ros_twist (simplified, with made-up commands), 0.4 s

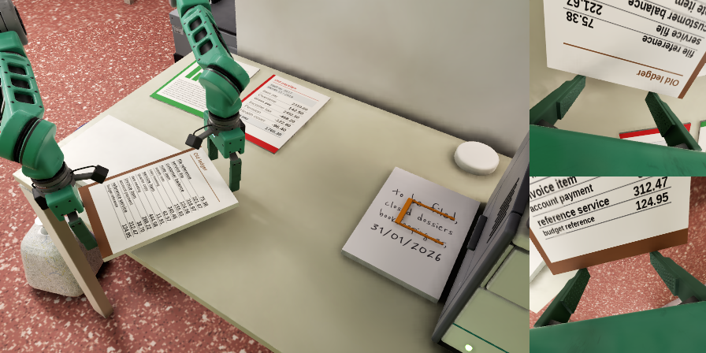R 537 -271 70, 1 8 -100, 100 -9 0, 104. L 566 49 69, -1 -8 -100, -100 9 0, 104. Base. Camera 1203 -271 801, -56 39 -73, 56 83 0

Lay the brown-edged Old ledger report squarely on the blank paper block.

right_twist: {linear: {x: 0.000, y: 0.000, z: 0.000}, angular: {x: 0.00, y: 0.00, z: 0.00}}
right_gripper: {position: 0.104}
left_twist: {linear: {x: 0.000, y: 0.000, z: 0.000}, angular: {x: 0.00, y: 0.00, z: 0.00}}
left_gripper: {position: 0.104}
cmd_vel: {linear: {x: -0.106, y: -0.018}, angular: {z: -0.123}}
